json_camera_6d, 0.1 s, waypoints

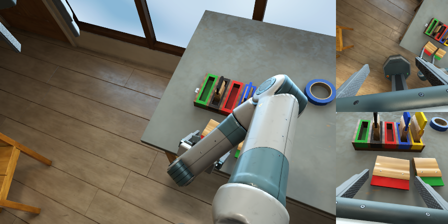R 167 114 1023, 49 -24 84, 83 43 -35, 125. L -275 -167 611, 14 45 88, 97 -25 -2, 128. Camera 1837, -14 -45 -88
{"right": {"position": [0.167, 0.114, 1.023], "rotation": [0.279, -0.867, -0.413, 0.828, 0.435, -0.354], "gripper": 0.125}, "left": {"position": [-0.275, -0.167, 0.611], "rotation": [-0.211, -0.857, 0.470, 0.968, -0.251, -0.024], "gripper": 0.128}}

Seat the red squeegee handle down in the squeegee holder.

{"right": {"position": [0.166, 0.115, 1.024], "rotation": [0.280, -0.869, -0.409, 0.829, 0.434, -0.353], "gripper": 0.125}, "left": {"position": [-0.276, -0.167, 0.612], "rotation": [-0.211, -0.857, 0.469, 0.967, -0.252, -0.025], "gripper": 0.128}}
